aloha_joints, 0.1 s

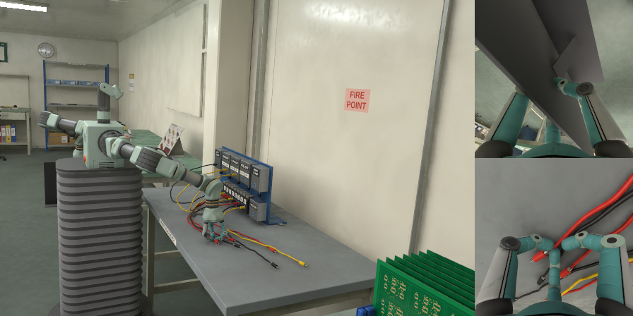R joints 95 80 -120 83 109 -74 5, 399 -611 -2, 5 -10 -99, 94 34 2, 11, tips 0 -9 131, 19 11 125, -8 6 132. L joints 79 147 -107 112 -123 67 -136, -66 678 50, -2 25 -97, 3 -97 -25, 0, tips 0 7 147, 5 -6 146, -4 -6 145. Torso joints 377. Base. Camera -198 -2078 650, 42 89 -18, 91 -41 6
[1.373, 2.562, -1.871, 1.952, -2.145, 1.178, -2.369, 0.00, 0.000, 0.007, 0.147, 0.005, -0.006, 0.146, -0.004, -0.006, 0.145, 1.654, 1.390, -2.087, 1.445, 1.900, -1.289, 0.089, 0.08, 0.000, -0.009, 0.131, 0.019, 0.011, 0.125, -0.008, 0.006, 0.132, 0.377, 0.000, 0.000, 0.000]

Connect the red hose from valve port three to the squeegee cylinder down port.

[1.364, 2.568, -1.859, 1.967, -2.147, 1.183, -2.363, 0.40, 0.000, -0.031, 0.114, -0.035, 0.020, 0.097, 0.034, 0.020, 0.099, 1.640, 1.382, -2.095, 1.431, 1.889, -1.277, 0.089, 0.00, 0.000, -0.002, 0.127, 0.015, 0.009, 0.127, 0.001, -0.001, 0.124, 0.377, 0.000, 0.000, 0.000]
